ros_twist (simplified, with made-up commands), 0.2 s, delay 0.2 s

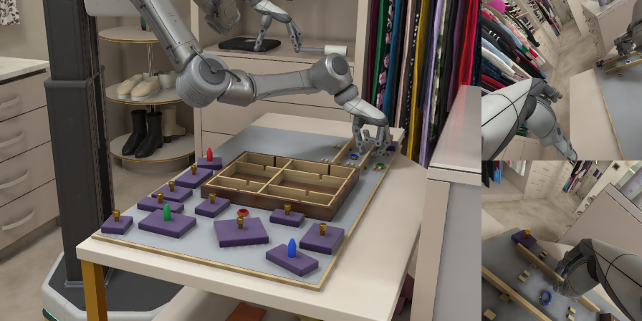R 699 -257 39, 0 0 -100, 95 -31 0, 14, tips 16 36 134, 25 66 135, 7 66 135, -11 43 71. L 476 106 242, 0 0 -100, -100 0 0, 104, tips 9 10 133, 25 -112 135, 6 -113 135, -11 -113 131. Base. Camera 367 -1716 563, 0 94 -35, 100 0 0

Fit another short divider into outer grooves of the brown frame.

right_twist: {linear: {x: 0.000, y: 0.000, z: 0.000}, angular: {x: 0.00, y: 0.00, z: 0.00}}
right_gripper: {position: 0.000}
right_thumb: {thumb_x: 0.019, thumb_y: 0.112, thumb_z: -0.034}
right_index: {index_x: -0.010, index_y: -0.065, index_z: -0.025}
right_middle: {middle_x: -0.005, middle_y: -0.065, middle_z: -0.030}
right_ring: {ring_x: 0.000, ring_y: 0.000, ring_z: 0.000}
left_twist: {linear: {x: 0.000, y: 0.000, z: 0.000}, angular: {x: 0.00, y: 0.00, z: 0.00}}
left_gripper: {position: 0.104}
left_thumb: {thumb_x: 0.000, thumb_y: 0.000, thumb_z: 0.000}
left_index: {index_x: 0.000, index_y: 0.000, index_z: 0.000}
left_middle: {middle_x: 0.000, middle_y: 0.000, middle_z: 0.000}
left_ring: {ring_x: 0.000, ring_y: 0.000, ring_z: 0.000}
cmd_vel: {linear: {x: 0.000, y: 0.000}, angular: {z: 0.00}}
